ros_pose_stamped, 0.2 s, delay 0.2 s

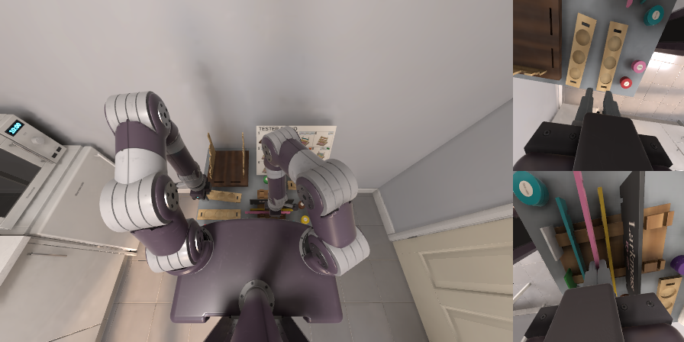R 262 -83 63, 1 0 -100, 100 0 1, 5. L 300 233 188, -1 0 -100, -100 -1 1, 22. Base. Head 0 60. Camera 9 0 921, 50 0 -87, 0 -100 0
right_pose: {position: {x: 0.2622, y: -0.0828, z: 0.0635}, orientation: {x: 0.708, y: 0.706, z: 0.003, w: 0.002}}
right_gripper: {position: 0.0052}
left_pose: {position: {x: 0.2996, y: 0.2326, z: 0.1879}, orientation: {x: 0.710, y: -0.705, z: -0.003, w: 0.004}}
left_gripper: {position: 0.0218}
base: {forward: 0.0000, left: 0.0000, turn_left: 0.000}
head: {pan: 0.001, tilt: 1.047}

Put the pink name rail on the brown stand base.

right_pose: {position: {x: 0.2840, y: -0.0176, z: 0.1091}, orientation: {x: 0.705, y: 0.709, z: 0.003, w: 0.001}}
right_gripper: {position: 0.0000}
left_pose: {position: {x: 0.2996, y: 0.2332, z: 0.1878}, orientation: {x: 0.710, y: -0.705, z: -0.003, w: 0.004}}
base: {forward: 0.0001, left: 0.0000, turn_left: 0.000}
